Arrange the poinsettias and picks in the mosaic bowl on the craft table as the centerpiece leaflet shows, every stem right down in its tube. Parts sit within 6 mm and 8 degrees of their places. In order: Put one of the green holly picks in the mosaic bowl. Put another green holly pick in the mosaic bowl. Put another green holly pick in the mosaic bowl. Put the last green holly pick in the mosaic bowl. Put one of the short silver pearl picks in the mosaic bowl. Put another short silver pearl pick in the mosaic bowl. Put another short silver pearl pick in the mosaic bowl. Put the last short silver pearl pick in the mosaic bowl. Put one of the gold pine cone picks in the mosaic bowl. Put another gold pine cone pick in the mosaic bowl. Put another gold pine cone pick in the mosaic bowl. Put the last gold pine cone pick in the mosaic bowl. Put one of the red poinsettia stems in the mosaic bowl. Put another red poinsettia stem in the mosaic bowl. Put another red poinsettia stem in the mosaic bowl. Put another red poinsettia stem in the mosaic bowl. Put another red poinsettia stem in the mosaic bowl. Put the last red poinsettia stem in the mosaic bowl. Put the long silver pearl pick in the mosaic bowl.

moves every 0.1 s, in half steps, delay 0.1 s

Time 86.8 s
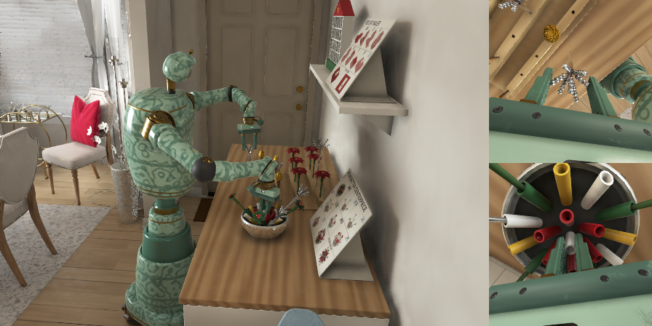C521 R524702624499600498418500557015e466635585 L505664726505598481414494449054e485607806

L471502366467498492500
L493498362459500489500
L515494362453500484500
L531492366449498482500
L537500375453498484500
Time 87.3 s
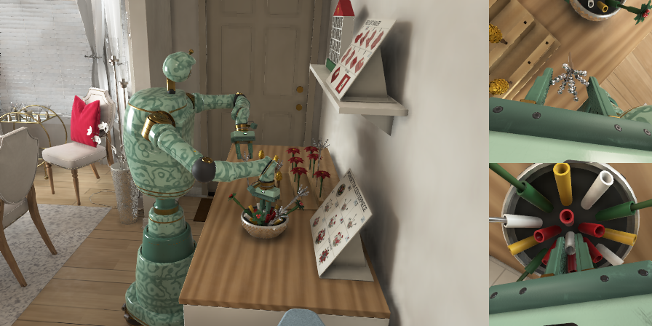C521 R524702624499600498418500557015e466635585 L504664691515585449414486451054e494618791

L535514393462498488500
L526526420477498491500
L515532450
L507522476497500498500
L501510491
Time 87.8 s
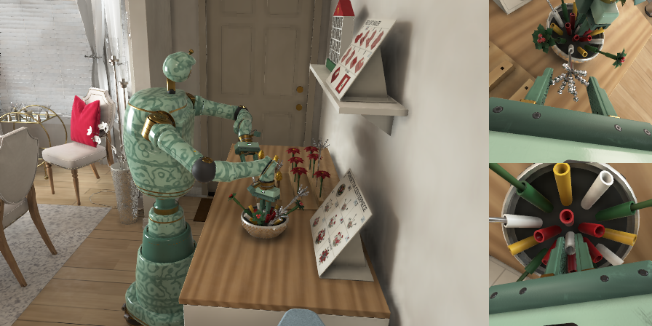C521 R524702624499600498418500557015e466635585 L510670672520573435413482453054e496631780

hold
hold
hold
L500502500497500501500
L498504499496502499500
L499506497
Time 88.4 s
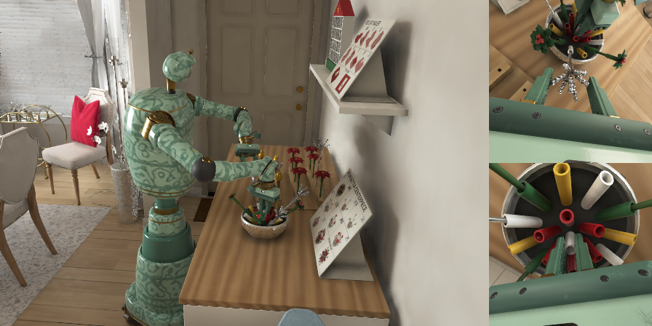C521 R524703624499600498418500557015e466635585 L510670672520572434413482454054e496632780

L502506494
L501508491
L500508493
L502508494
L502508494
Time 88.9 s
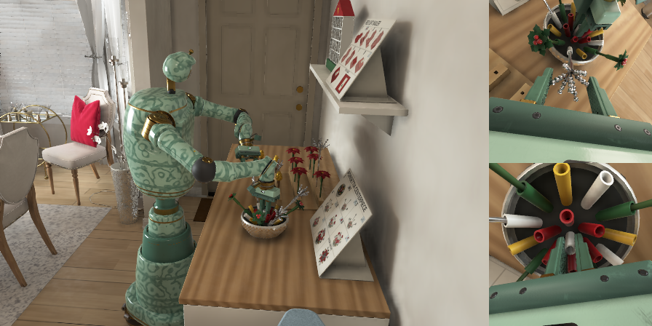C521 R524703624499600498418500557015e466635585 L511673670520572433413482455054e496634778

L501508491
L501506491
L502506494
L502508494
L502508494
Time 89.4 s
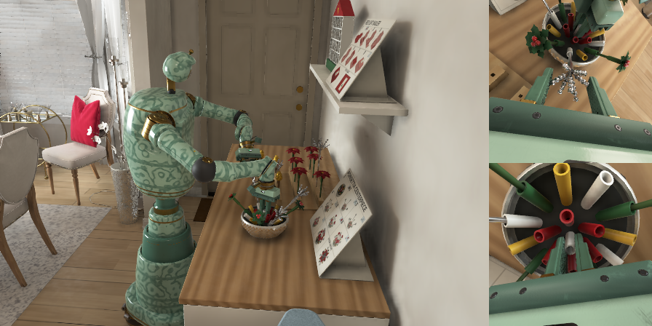C521 R524703624499600498418500557015e466635585 L511675668520572433413482455054e496635776

L500506493
L500506493
L503508492
L503508492
L502508494
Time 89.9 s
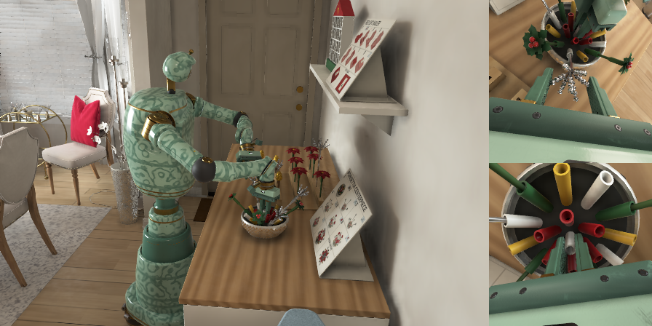C521 R524703624499600498418500557015e466635585 L512677666520572433413482455054e496637774

L500508493
L500508493
L502506494
L502506494
L502508494
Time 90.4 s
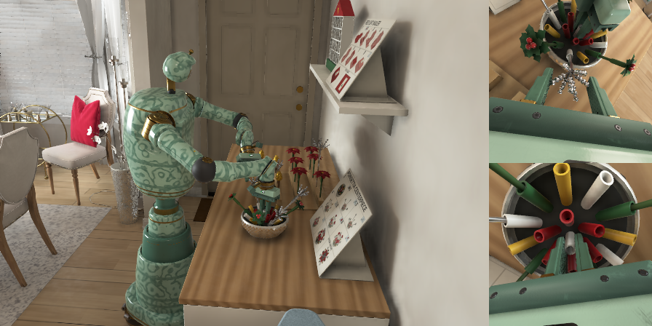C521 R524703624499600498418500557015e466635585 L513679664520572433413482455054e496638772

R500488500500498500500 L499500502
hold
hold
hold
hold
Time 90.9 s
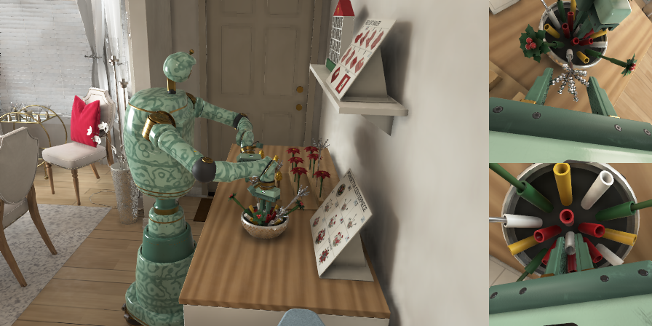C521 R525703624499600498417500556015e466635585 L513679664519572433413481455054e496638772

L499498502
L499498502500500500513
hold
hold
hold
L496498502
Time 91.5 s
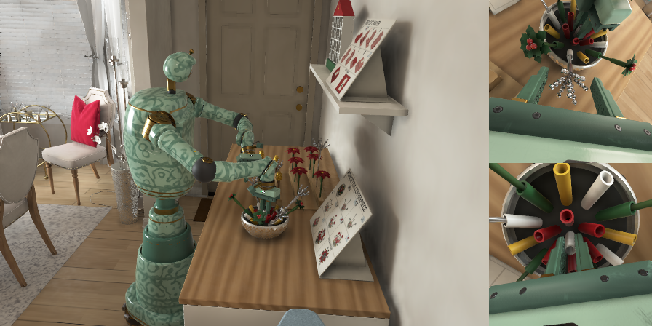C521 R525703624499600498417500556015e466635585 L513679664519572433413481455067e496638772

L491484516
L489464534
L486444551503496507500
L487434561509490516500
R496484502500508500500 L501442559517482529500
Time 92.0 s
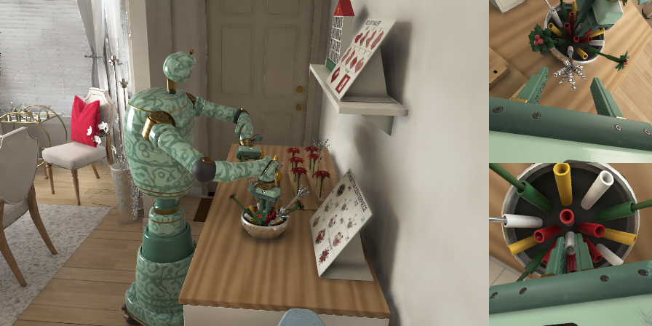C521 R525703624499600498417500556015e466635585 L511669673518574436415479451067e496630780

R496478502500522500500 L514458551525472541500
R499476502500542500500 L530472552531464546500
R500480500501558498500 L540480562535458544503
R499486502500568500500 L550488578537454538500
R498486503500576500500 L559494594538450533500
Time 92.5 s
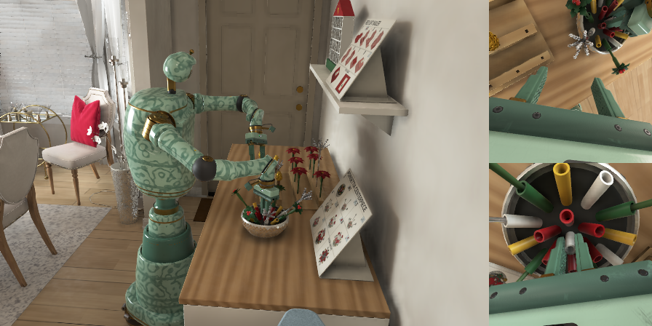C521 R524701624499600499448501585015e466633585 L520662689504593463447471420070e499611779

R498486503500578500500 L567500604536450525500
R499484502501578498500 L572504610536452518500
R497486501500576500500 L572508610534454511500
R496486502500576500500 L570512606528458505500
R498486503500572500500 L555512589522468500500
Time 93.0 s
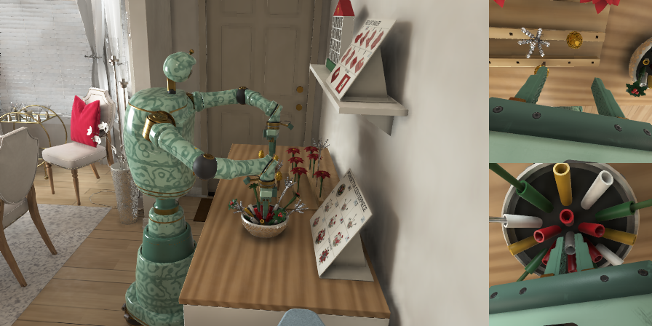C521 R524701624499600498519502598015e467631585 L539664716499600492488492401070e498603779

R498484503501566498500 L541508567517476500500
R497490501500550500500 L522504539510486500500
R497496501500532500500
R497502501500516500500
R496506502
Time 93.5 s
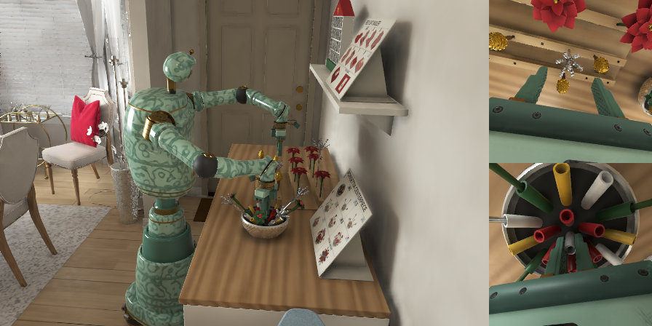C521 R525702624499600498556502583015e467631585 L545666724500600500500500400070e498603779

R497506501
hold
hold
hold
L499518502
L499542504
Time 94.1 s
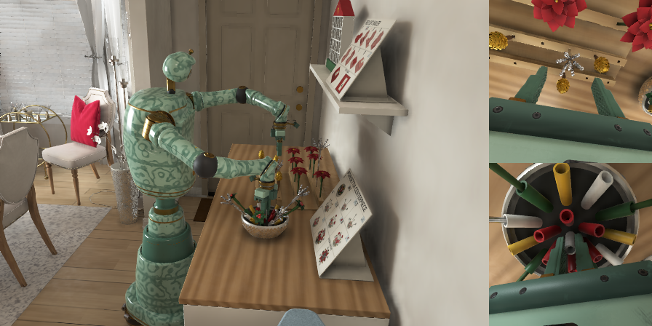C521 R525702624499600498557502582015e467631585 L545666725500600500499500400070e498604779

R496508502 L499560504
L499564502
L499556502
L499544502
L500524500
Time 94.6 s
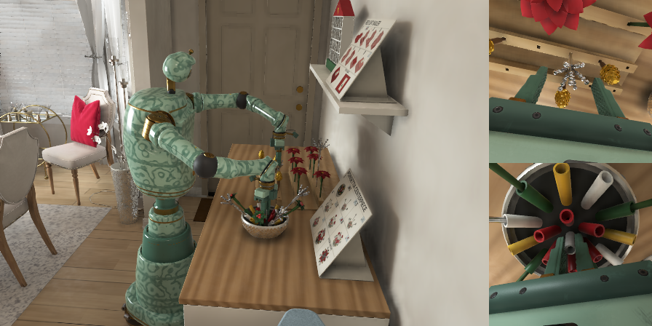C521 R525702624499600498557502582015e467631585 L545681725500600500500500400070e499612779

hold
hold
L498498499500500500482
hold
L500500500
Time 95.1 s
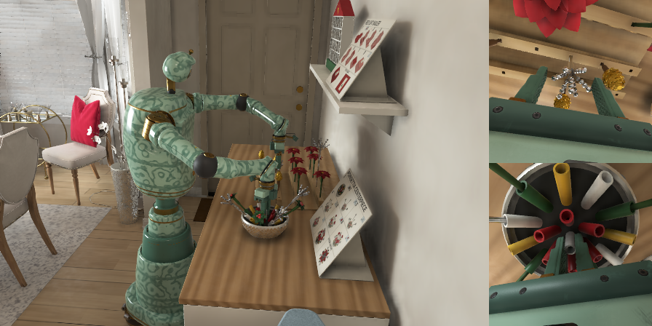C521 R525702624499600498557502582015e467631585 L544683725500600500500500400054e499613779

L500500500500500500496
hold
hold
L502480501
L502460501501500503500
L502448501
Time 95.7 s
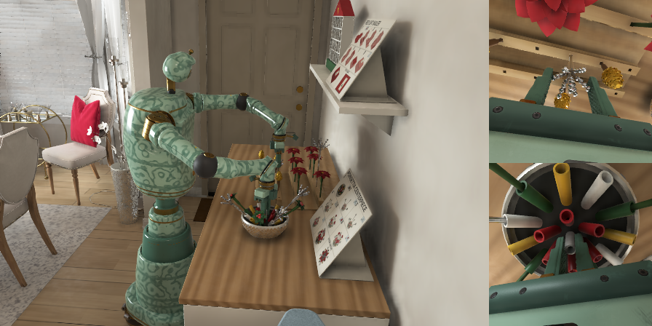C521 R525702624499600498557502582015e467631585 L545679725499600500500500400054e499611779

L500446500
L500434500
L493428495498502499500
L466440482495510497500
L437464464492522494500
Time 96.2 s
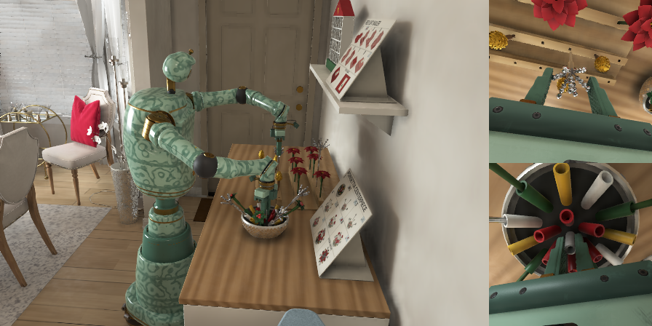C521 R525702624499600498557502582015e467631585 L542663723500600499497499400054e498602781

L416494449487530491500
L405516440484534489500
L402526430480538486500
L407526424476540486500
L418518414468542480500
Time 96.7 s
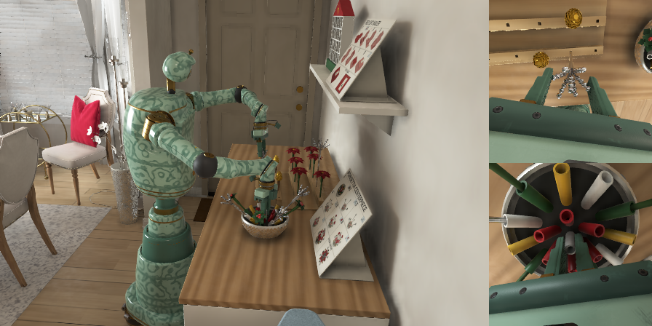C521 R525702624499600498557502582015e467631585 L518665708509598482465487407054e496605787

L433508407461542476500
L458494403455538474500
L481488404452534472500e497562501
L498496404455528474500
L505508409463520477500
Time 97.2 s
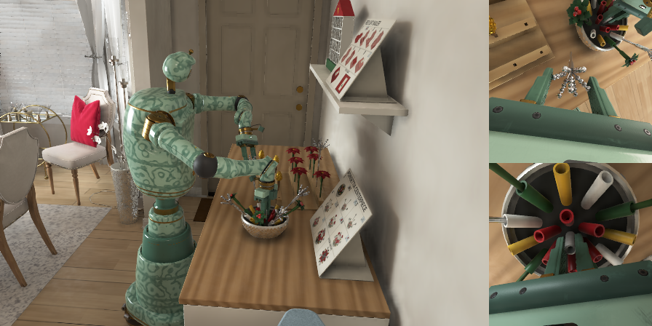C521 R525702624499600498557502582015e467631585 L509665683518581444433468432054e496620786

L509522431476512486500
L509528455
L506520477
hold
L500502500
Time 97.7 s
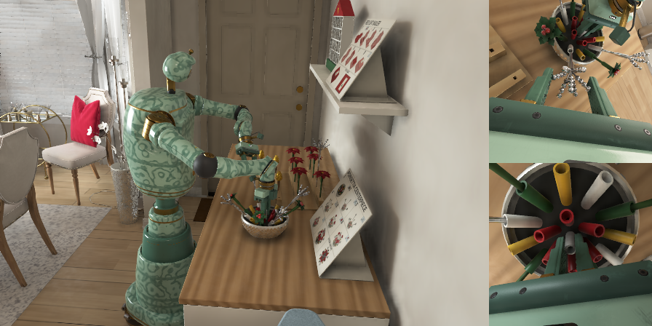C521 R525702624499600498557502582015e467631585 L510670672520573435428466440054e497629780

hold
hold
L501502498499498497500
L501504498
L501506496
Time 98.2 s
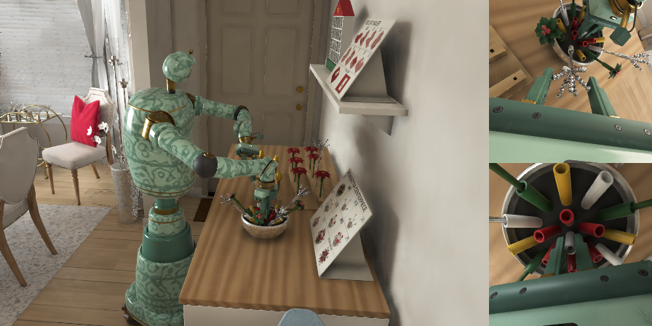C521 R525702624499600498557502582015e467631585 L510671672521573435428466439054e496630780

L502508494
L503508492
L503508492
L500508493
L500508493
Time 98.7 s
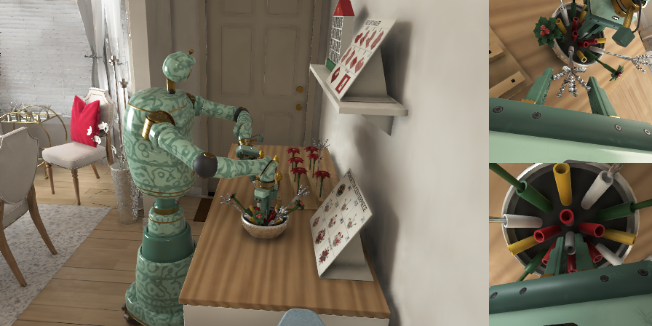C521 R525702624499600498557502582015e467631585 L511673670521573435428466439054e497631778

L503508492
L505508493
L502508494
L502506494
L503506492
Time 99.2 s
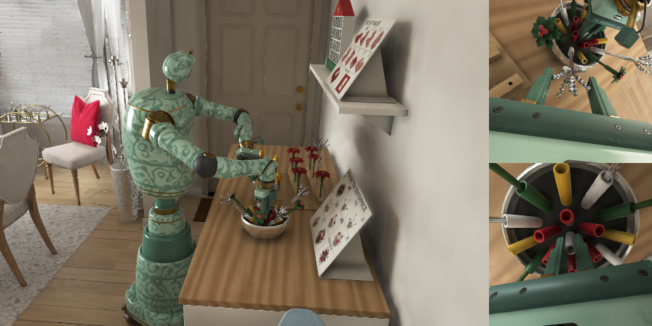C521 R525702624499600498557502582015e467631585 L512675668521573435428466439054e497633776

L503508492
L500508493
L502508494
L503508492
L503508492
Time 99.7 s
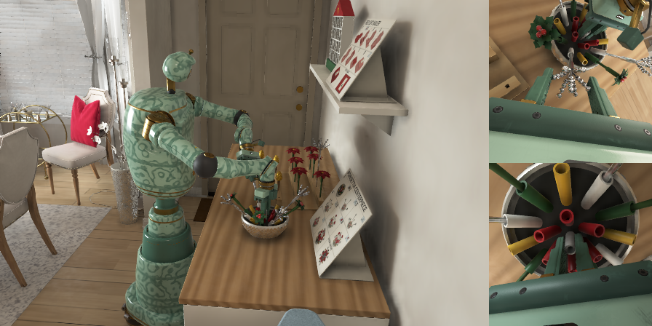C521 R525702624499600498557502582015e467631585 L512677666521573435428466439054e497634774

L502508494
L502508494
L502508494
L503508492
L503508492
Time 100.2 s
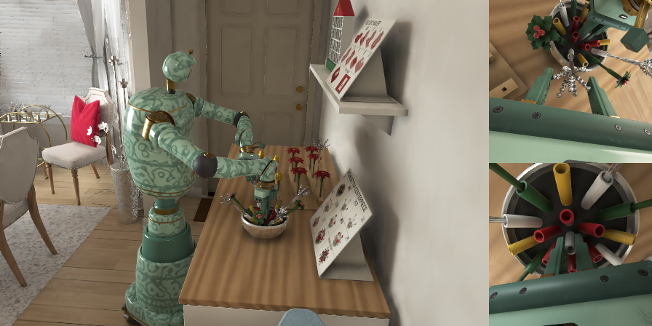C521 R525702624499600498557502582015e467631585 L513679664521573435428466439054e497636772

R500488500500498500500 L499500502
hold
hold
hold
hold
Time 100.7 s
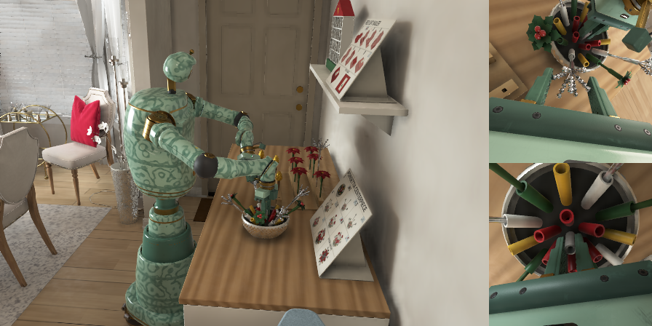C521 R525702624499600498556502583015e467631585 L513679664521573435428466439054e497636772

L497498501
L497498501500500500513
hold
hold
hold
hold
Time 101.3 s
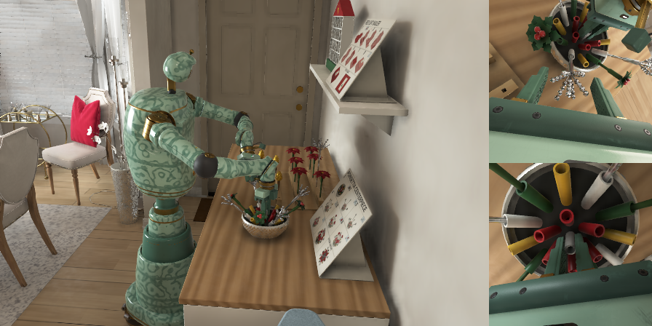C521 R525702624499600498556502583015e467631585 L513679664521573435428466439067e497636772

hold
L497494505
L491476520
L486456541
L487442561507496500500
L495436574518494502492
R496482502500508500500 L520444587538488509500
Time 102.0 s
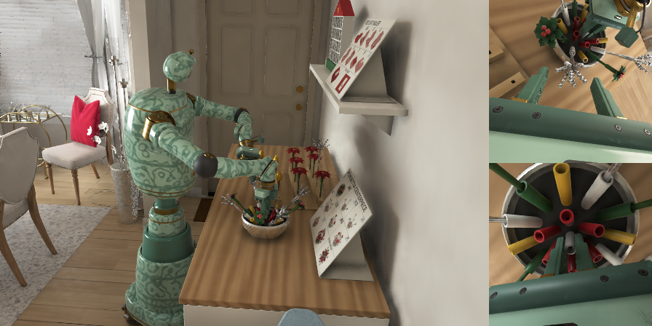C521 R525702624499600498556502583015e467631585 L511670674522575438429468437067e497626781

R496476502500522500500 L550462597553482515489
R499476502500538500500 L579488593556480521500
R500482500501548498500 L596508586554482527496
R501486503501550498500 L600522574548484528500
R499488502500546500500 L595526563542486527500
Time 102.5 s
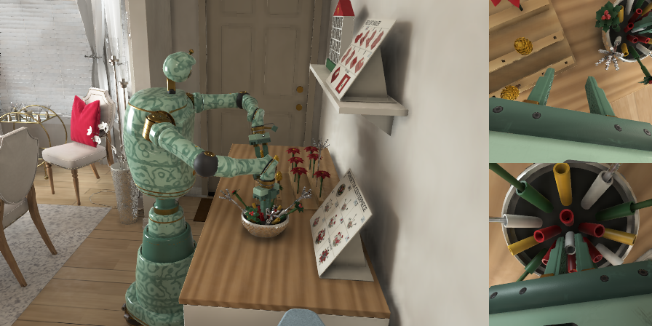C521 R525701624499600498578502562015e467629584 L529666696513597479443490418049e500608774

R498492503500534500500 L575522549532490520500
R497498501500520500500 L549516534523492513500
R496502502 L524508519
R496504502500502500500 L505500506504498501497
L499498502501500498497
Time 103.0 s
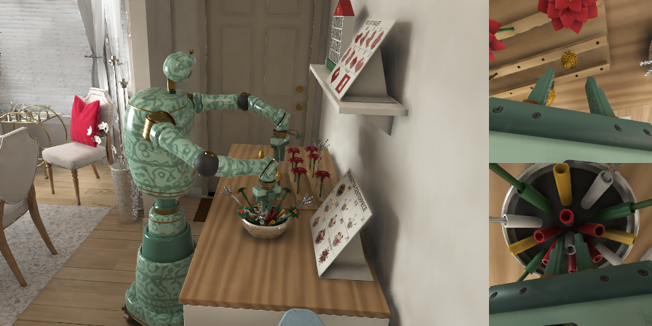C521 R525702624499600498590502543015e468629585 L544670705500600500450500414049e501608762

hold
L502500501500500500500
hold
hold
hold
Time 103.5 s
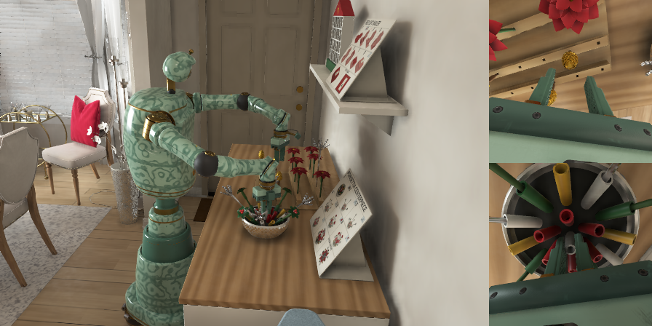C521 R525702624499600498590502543015e468629585 L544671705500600500449500414046e501608762

L499518502
L499540502
L499558502
L499564502
L499566502
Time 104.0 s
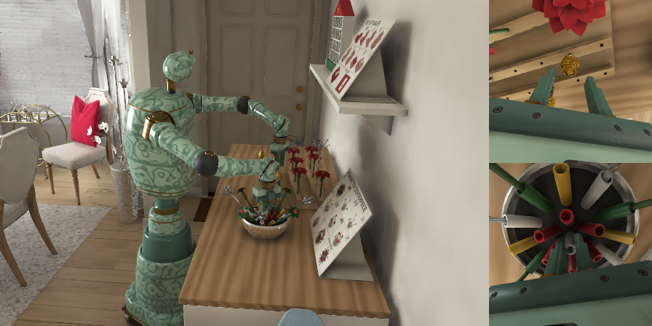C521 R525702624499600498590502543015e468629585 L544682705500600500450500414046e502615762

L500564500
L500554500
L497542501
L499524502
hold
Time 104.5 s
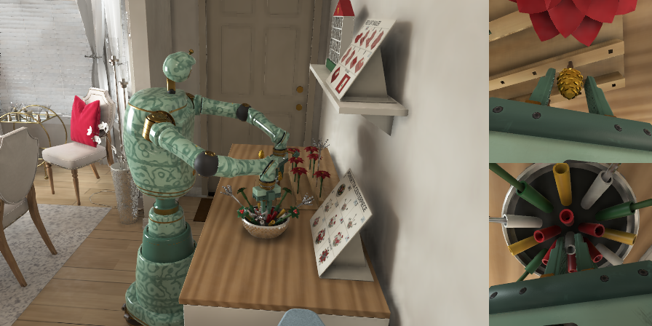C521 R525702624499600498590502543015e468629585 L544695705500600500450500414046e501623760

hold
L497498501500500500483
hold
L500498500
L500498500500500500495
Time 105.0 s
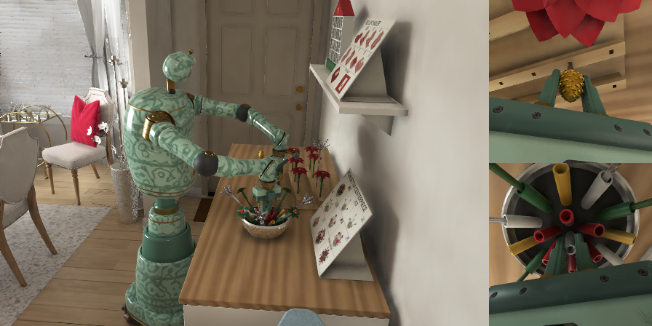C521 R525702624499600498590502543015e468629585 L544695705500600500450500414032e501623760

hold
hold
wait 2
L499478502499500502500
L501458503
L501446503
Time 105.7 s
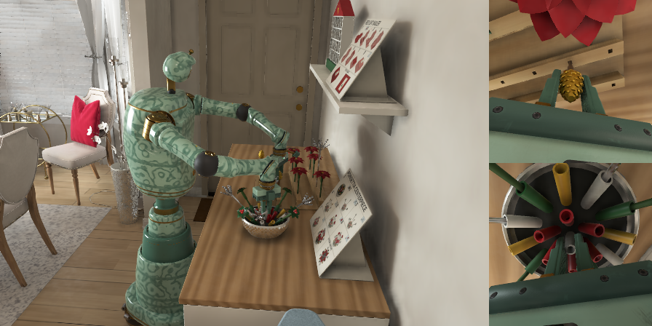C521 R525702624499600498590502543015e468629585 L544690705499600500450499414031e501621761

L500444500
L498432499500500500500
L493426495497502498500
L469450471484508491500
L440482442471514482500e494496551
